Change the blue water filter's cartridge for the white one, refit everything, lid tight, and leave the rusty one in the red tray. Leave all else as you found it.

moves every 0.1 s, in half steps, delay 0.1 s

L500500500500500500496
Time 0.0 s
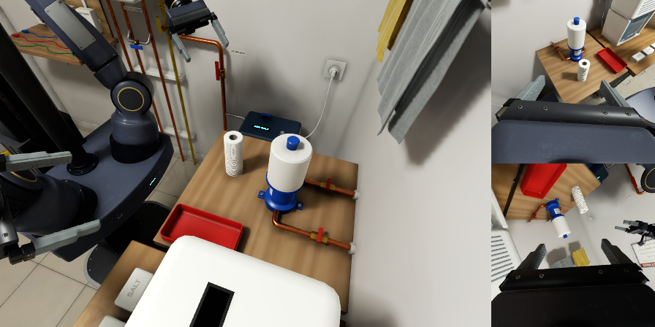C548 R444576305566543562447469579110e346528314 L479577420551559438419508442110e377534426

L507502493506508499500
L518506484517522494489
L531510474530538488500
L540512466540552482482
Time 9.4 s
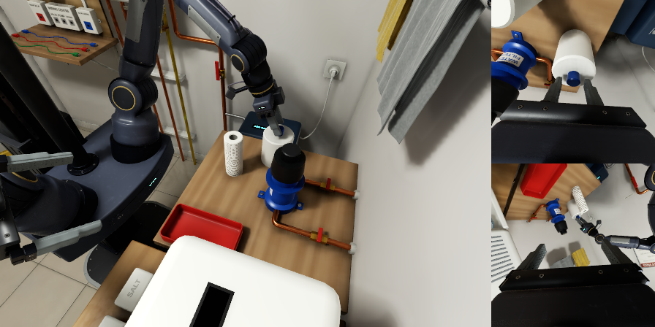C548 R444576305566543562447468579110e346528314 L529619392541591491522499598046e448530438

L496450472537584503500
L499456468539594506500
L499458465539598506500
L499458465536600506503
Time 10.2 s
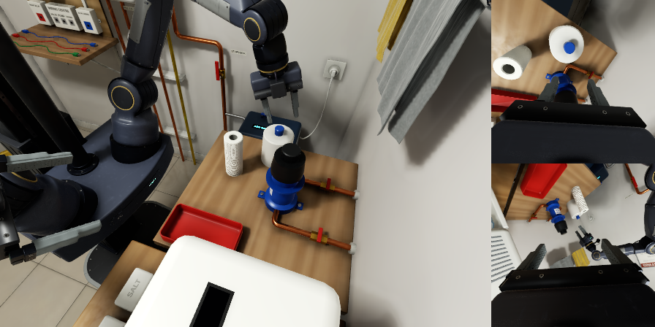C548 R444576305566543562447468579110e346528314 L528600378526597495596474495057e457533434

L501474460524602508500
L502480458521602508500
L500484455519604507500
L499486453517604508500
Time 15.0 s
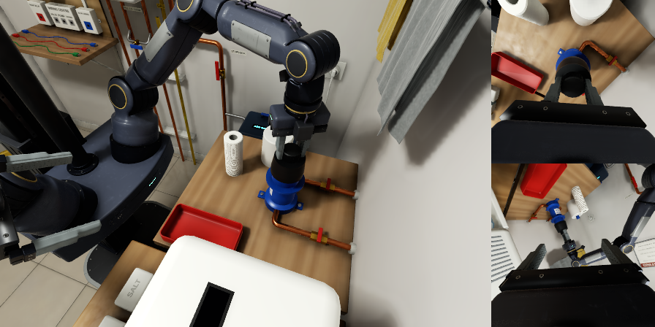C548 R444576304566543562447468579110e346528314 L530605350500600500597500526043e479546409

L502498499500390500500
L502498499500390500500
L502498499500390500500
L503498501500390500500
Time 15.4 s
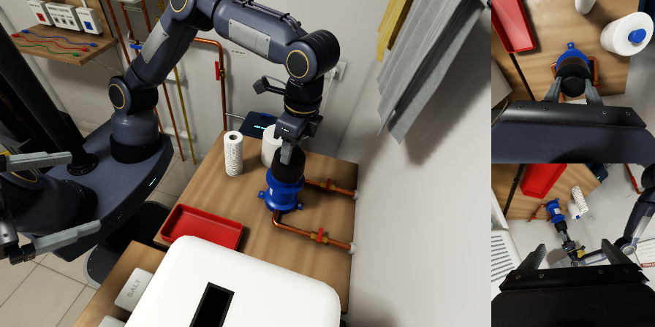C548 R444576304566543562447468579110e346528314 L530605350500600500548500588043e476544407

L503498501500388500500
L503498501501392497500
L503498501501392497500e492494491
L503498501502390499500
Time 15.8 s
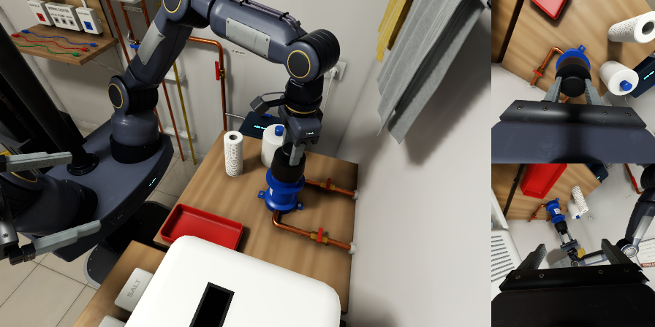C548 R444576304566543562447468579110e346528314 L530605350500600500469500595043e473542404

L501498502502388499500
L501496502502390499500
L501496502502390499500
L501496502502390499500
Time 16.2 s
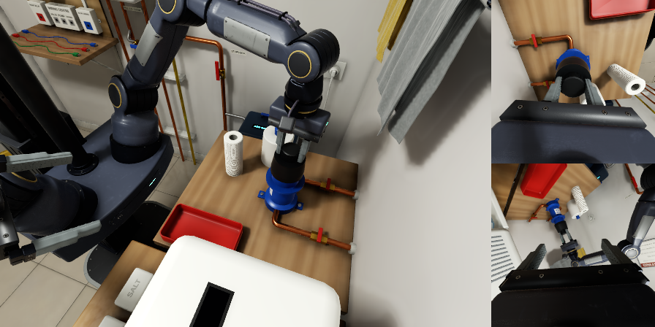C548 R444576304566543562447468579110e346528314 L530605350500600500409500542043e471541401

L501494502500390500500
L501494502500390500500
L501494502500396500500
L501494502500422500500
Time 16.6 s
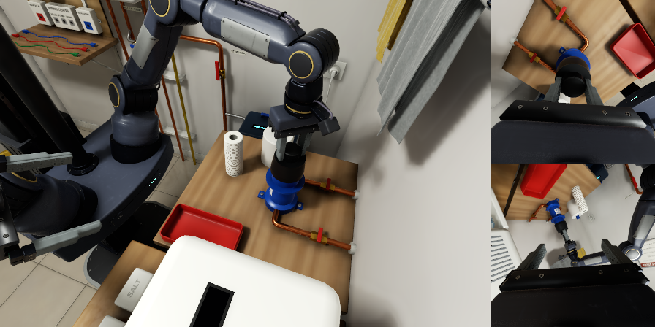C548 R444576304566543562447468579110e346528314 L530604350500600500407500463043e468539398

L501494502500448500500
L499494503500464500500
L499494503500466500500
L499494503500464500500e479498463
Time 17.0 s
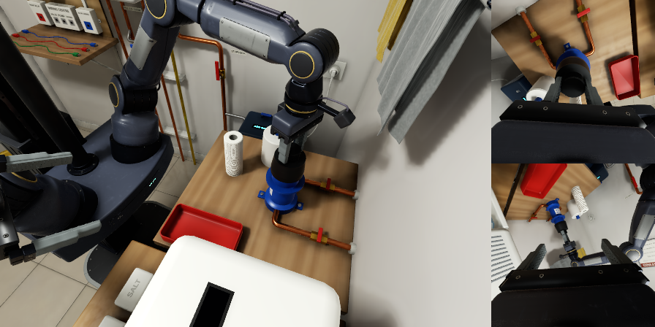C548 R444576304566543562447468579110e346528315 L530604350500600500428500431043e467539395

L499494503500466500500e462500432
L499494503500476500500e469502439
hold
L499492503
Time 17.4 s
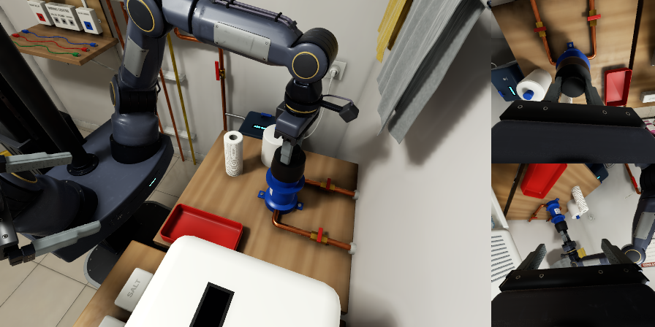C548 R444576304566543562447468579110e346529315 L530604350500600500444500417043e461539386

hold
L498498501
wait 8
L498498501500500500511
hold
hold
hold
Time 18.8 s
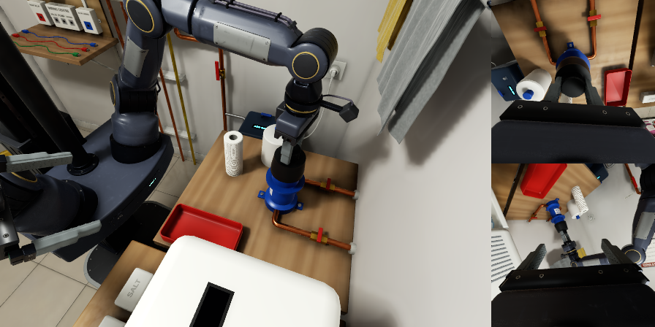C548 R444576304566543562447468579110e346528315 L530604350500600500444500417043e461539385

hold
hold
L499498503500510500500
L499496503500534500500
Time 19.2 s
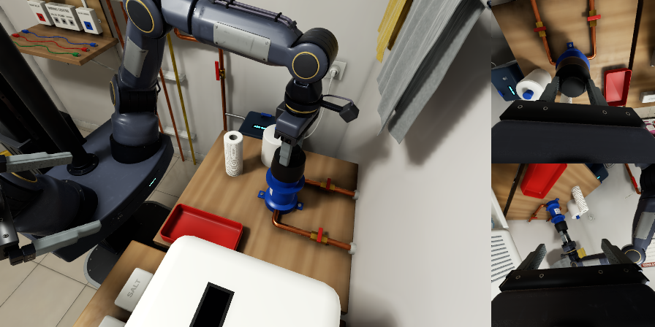C548 R444576304566543562447468579110e346528315 L530604350500600500443500418054e461539385

L499496503500562500500
L499498503500588500500
L499498503500604500500
L499498503500608500500
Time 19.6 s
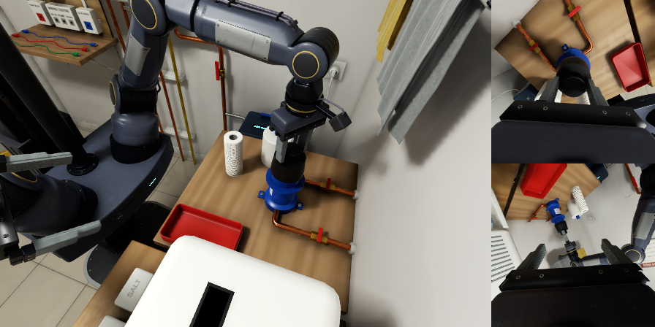C548 R444576304566543562447468579110e346528315 L530604350500600500410500457054e462539387

L498500501500608500500
L498500501500610500500
L498500501500610500500
L497500502498610501500
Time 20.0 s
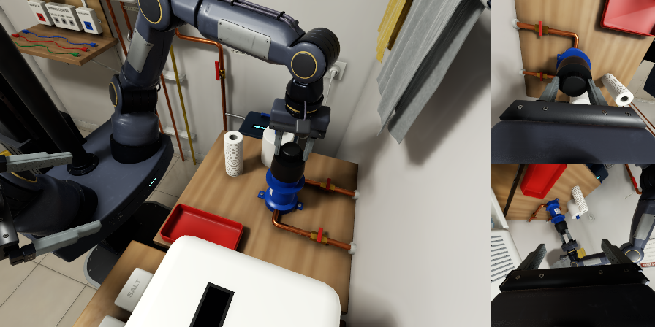C548 R444576304566543562447468579110e346528315 L530604350500600501407500536054e465539392

L497500502498608501500
L498498501500610500500
L498498501500612500500
L499498503500608500500
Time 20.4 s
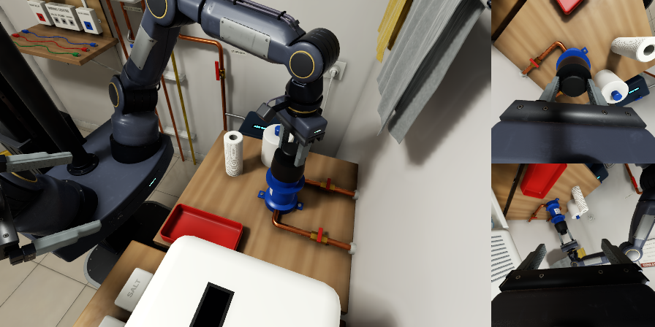C548 R444576304566543562447468579110e346528315 L530604350500600500462500593054e467539396

L499500503500610500500
L498500501500608500500
L498498501500608500500
L498498501500610500500
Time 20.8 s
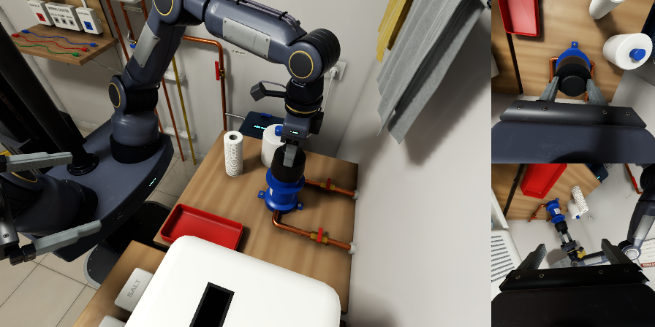C548 R444576304566543562447468579110e346528315 L530604350500600500541500591054e470540399

L499498503500610500500
L498498501500608500500
L498498501500608500500
L498500501500610500500
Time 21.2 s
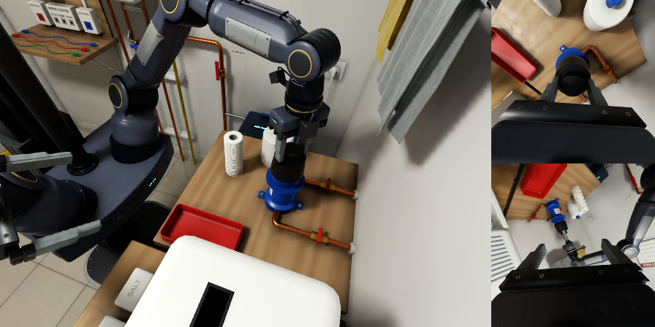C548 R444576304566543562447468579110e346528315 L530604350500600500595500532054e472541402

L498500501500610500500
L498498501500610500500
L498498501500610500500
L498498501500608500500
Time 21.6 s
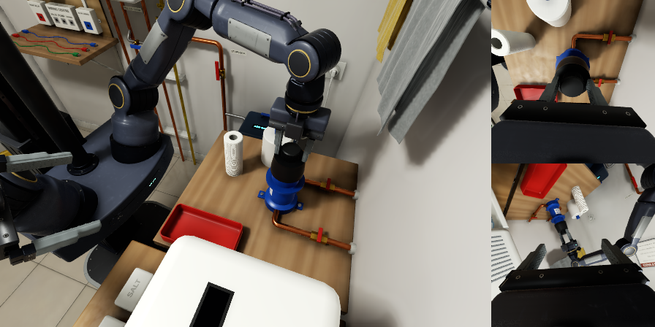C548 R444576304566543562447468579110e346528315 L530604350500600500588500453054e475543405

L498500501500608500500
L498500501500612500500
L498500504500612500500
L497498502500610500500
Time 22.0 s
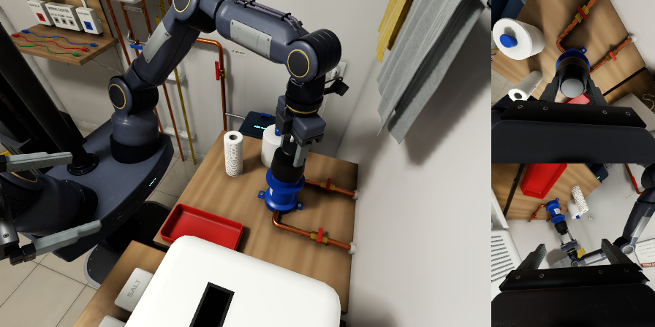C548 R444576304566543562447468579110e346528315 L530604350500600500527500404054e477545407

L498498501500610500500
L498498501500610500500
L498498501500592500500
L498498501500554500500
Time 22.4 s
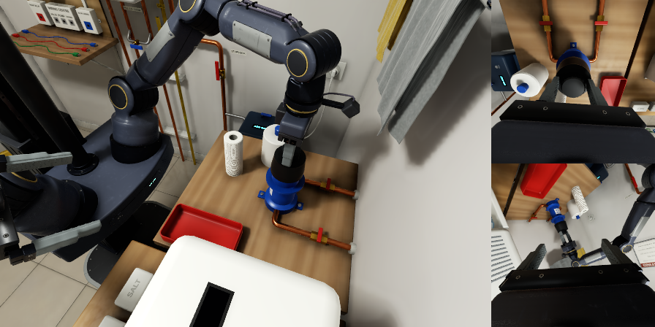C548 R444576304566543562447468579110e346528315 L530604350500600500449500414054e480547410

hold
hold
L498500501500498500476
hold
hold
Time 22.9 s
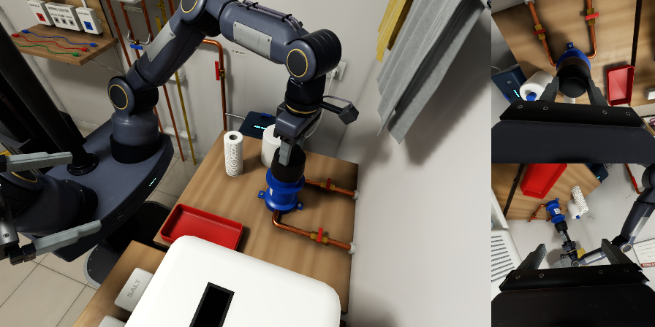C548 R444576304566543562447468579110e346528315 L530604350500600501438500421054e480548410

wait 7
L498498504
hold
hold
L498498504500474500500
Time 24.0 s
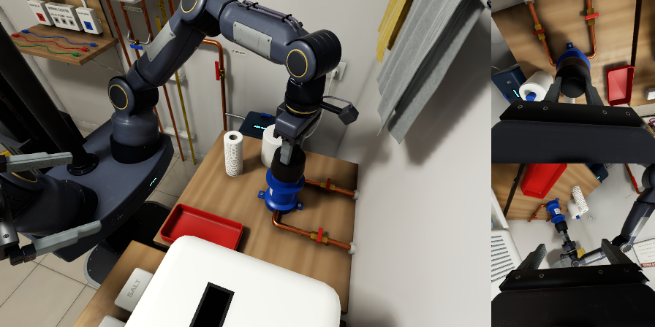C548 R444576304566543562447468579110e346528315 L530604350500600500438500421043e480548410

L498498504500444500500
L498498504500416500500
L498498504500398500500
L498498504499392498500
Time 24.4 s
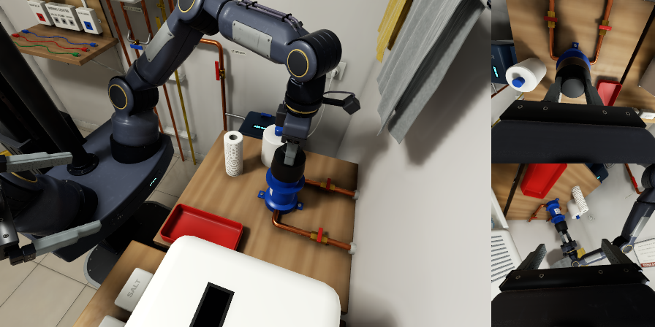C548 R444576304566543562447468579110e346528315 L530604350500600500479500402043e479547409

L497496502499388498500
L498496501500390500500
L498496501500390500500
L498496501500388500500
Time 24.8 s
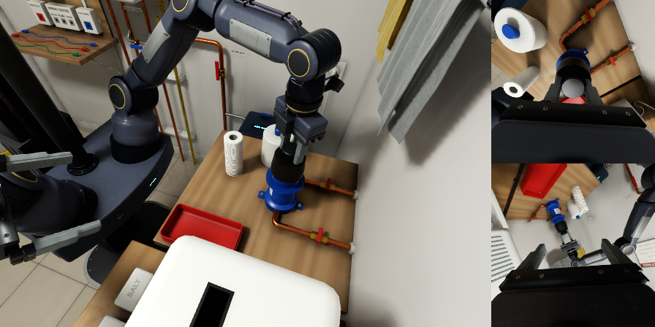C548 R444576305566543562447468579110e346528315 L530604350500600500557500418043e476544407

L498496501500390500500
L498496501500390500500
L500496500500390500500
L500496500500392500500
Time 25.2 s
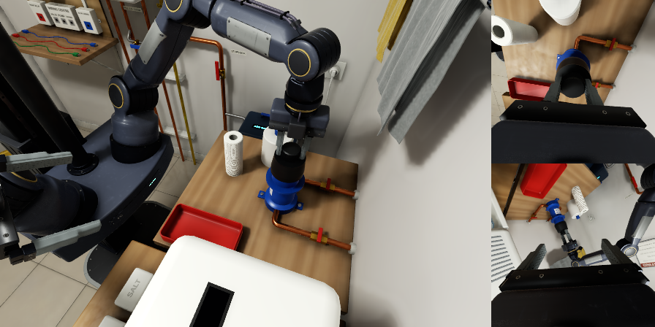C548 R444576305566543562447468579110e346528315 L530604350500600500599500486043e474542404

L500496500500392500500
L500496500500388500500
L503496501502390499500
L503496501502392499500
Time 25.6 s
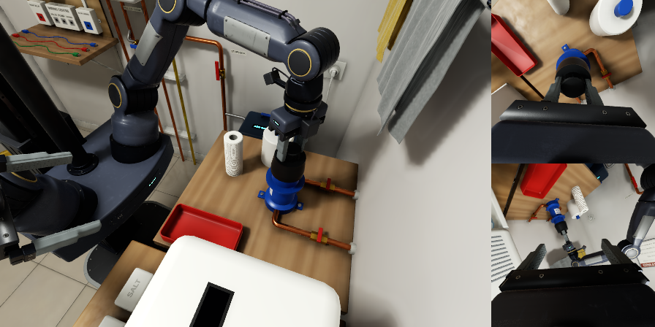C548 R444576304566543562447468579110e346528314 L530604350500600500578500562043e471541402

L503496501501390497500
L503496501501390497500
L504496502501390497500
L504496502501390497500
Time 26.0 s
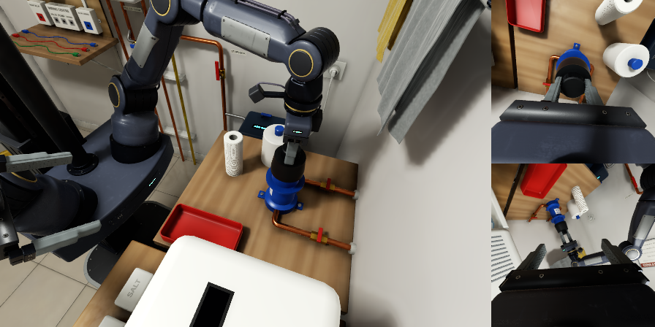C548 R444576304566543562447468579110e346528314 L530604350499600500509500600043e469540398

L504496502502388499500
L504496502502390499500
L503496505502390499500
L503496505502390499500
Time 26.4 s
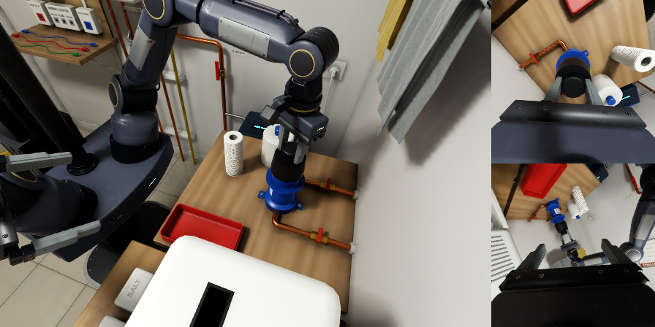C548 R444576304566543562447468579110e346528314 L530604350499600499433500574043e466539395

L503496505502392499500
L503496505502390499500
L501494506503392501500e495502484
L501494506503388501500
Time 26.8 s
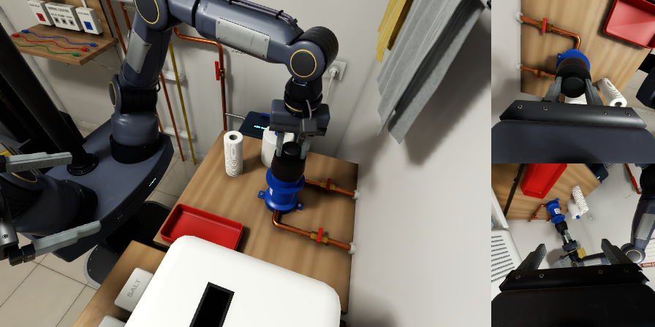C548 R444576304566543562447468579110e346528314 L530604350500600499400500504043e463538391

L501494506503388501500
L500492504500390500500
L499492506500398500500
L499492506500434500500
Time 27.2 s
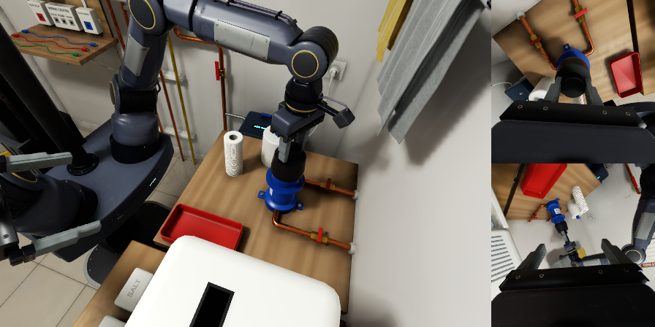C548 R444576304566543562447468579110e346528315 L530604350500600500428500430043e461538387

L499492506500474500500
hold
hold
L499498503500500500500
hold
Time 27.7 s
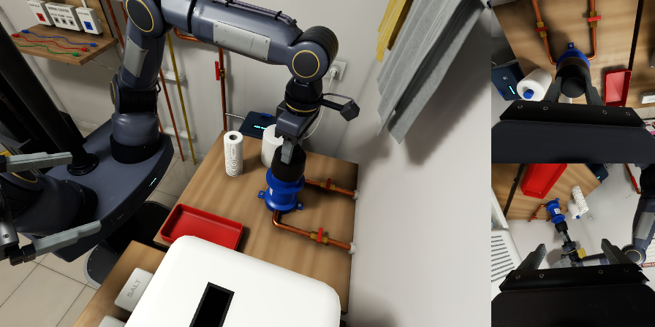C548 R444576304566543562447468579110e346528315 L530604350500600500444500417043e460538385

hold
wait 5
L498498501500500500511
hold
hold
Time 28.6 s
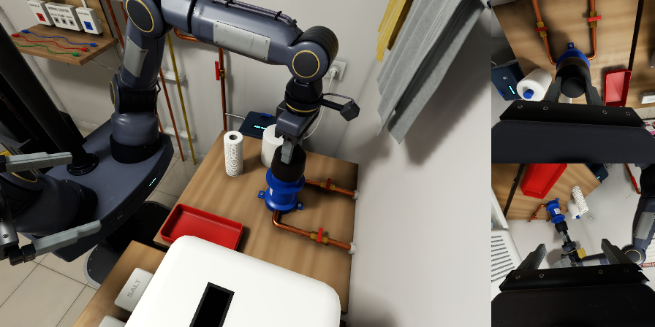C548 R444576304566543562447468579110e346528315 L530604350500600500444500417043e461539385

hold
hold
L498498504500518500500
L498496504500546500500
